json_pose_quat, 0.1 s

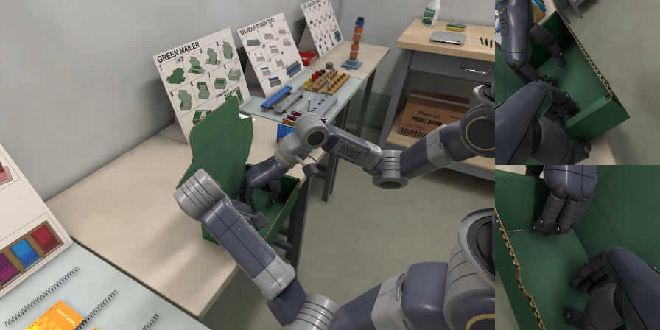R 505 -44 817, 1 0 -100, 77 64 1, 26, tips 15 28 123, 21 68 125, 4 69 125, -13 70 121, -28 72 109. L 489 97 823, 0 7 -100, -8 99 7, 28, tips 14 -29 124, 21 -71 125, 4 -71 125, -12 -73 122, -28 -73 109. Base. Camera 211 514 1402, 42 -69 -59, -86 -52 0
{"right": {"position": [0.505, -0.044, 0.817], "rotation": [0.005, 0.424, 0.906, 0.003], "gripper": 0.026, "thumb": [0.015, 0.028, 0.123], "index": [0.021, 0.068, 0.125], "middle": [0.004, 0.069, 0.125], "ring": [-0.013, 0.070, 0.121], "little": [-0.028, 0.072, 0.109]}, "left": {"position": [0.489, 0.097, 0.823], "rotation": [0.001, 0.041, -0.999, -0.033], "gripper": 0.028, "thumb": [0.014, -0.029, 0.124], "index": [0.021, -0.071, 0.125], "middle": [0.004, -0.071, 0.125], "ring": [-0.012, -0.073, 0.122], "little": [-0.028, -0.073, 0.109]}, "base": [0.000, 0.000, 0.000]}

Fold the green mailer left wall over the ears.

{"right": {"position": [0.503, -0.044, 0.807], "rotation": [0.003, 0.422, 0.907, 0.000], "gripper": 0.028, "thumb": [0.015, 0.025, 0.124]}, "left": {"position": [0.487, 0.097, 0.822], "rotation": [0.002, 0.041, -0.999, -0.033], "gripper": 0.027, "thumb": [0.015, -0.028, 0.123], "index": [0.021, -0.070, 0.125], "middle": [0.005, -0.071, 0.125]}}
